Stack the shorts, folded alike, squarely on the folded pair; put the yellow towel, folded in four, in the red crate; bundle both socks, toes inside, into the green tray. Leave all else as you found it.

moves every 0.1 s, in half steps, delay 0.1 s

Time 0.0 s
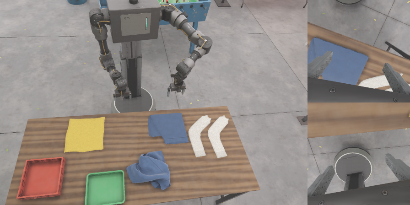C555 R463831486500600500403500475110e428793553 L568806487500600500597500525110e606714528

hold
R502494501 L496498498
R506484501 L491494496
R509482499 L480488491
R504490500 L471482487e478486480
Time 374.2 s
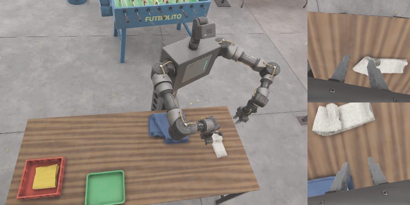C555 R620820396521598503513500401040e554728371 L684820439486599500496499400039e720729489

R563524485503498497500e545514517
R572530483502498494500e550518521
R577530483502498494503
R577530483502498494500
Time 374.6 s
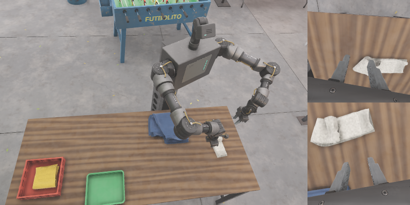C555 R632825393523597505514502401040e563731375 L684820439486599500496499400039e720729489

R578532481502498494500
R573536481502498494500
R568544483504498495500
R559554484505498493500
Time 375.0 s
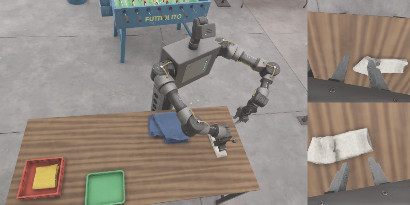C555 R648832389526596508516504401043e575738382 L684820439486599500496499400039e720729489

R551564483505498493500
R536570487504498495500
R523568492503500497500
R510554496503500499500
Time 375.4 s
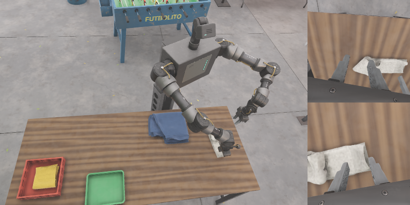C555 R659845386529595513518508402043e587748394 L684820439486599500496499400039e720729489

R504536500
R500518500
R498506499
hold
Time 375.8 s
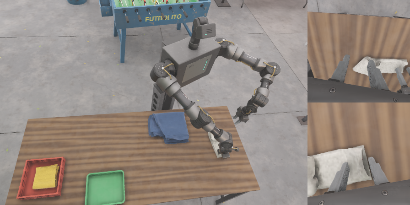C555 R661853386529595514518509402043e593755404 L685820440486599500496499400039e720729489

hold
hold
R500508500
R500516500
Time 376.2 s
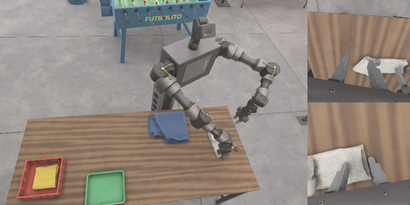C555 R661853385529595514518509402043e593755404 L684820439486599500496499400039e720729489

R501518503
R500514500
R500510500
R500510500
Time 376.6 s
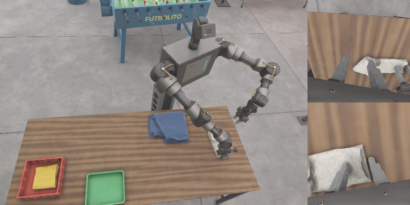C555 R661856385529595514518509402042e595758408 L684820440486599500496499400039e720729489

hold
R499508502
R499506502
hold
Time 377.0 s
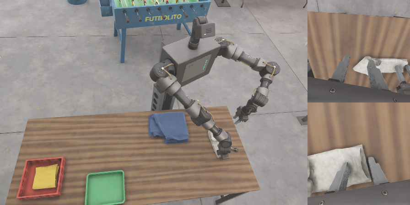C555 R661856385529595513518508402042e596759410 L684820440486599500496499400039e720729489

hold
hold
R499504502502500501494
R498504506
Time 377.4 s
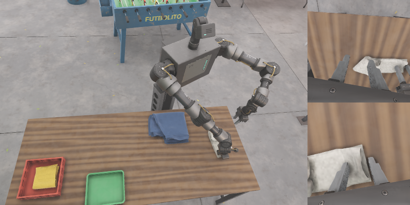C555 R661856385529595513518508402042e596759409 L684820440486599500496499400039e720729489

R497504507502500501488
R497504512
R497502512502500501493
R497502512
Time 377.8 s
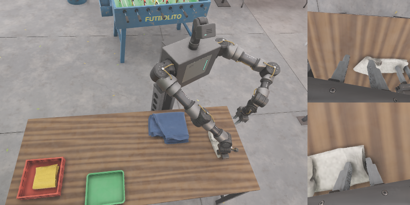C555 R661856386529595514518509402031e595758408 L684820439486599500496499400039e720729489

R499504508502500501490
R498504510504498500490
R496504509504500502493
R495504511502500501493
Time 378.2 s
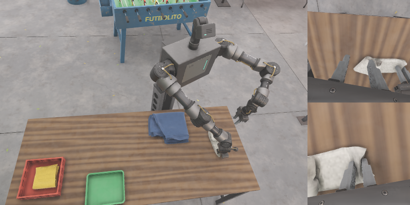C555 R660856388529595515518511402015e595758407 L684820440486599500496499400039e720729489

R498504510502500501493
hold
R498506504
hold
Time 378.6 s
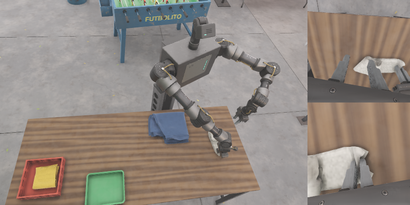C555 R660856389528594517518512402008e594758407 L684820440486599500496499400039e720729489

hold
hold
R496500505498500499500
R497492507496500500500
R497476512492498499500
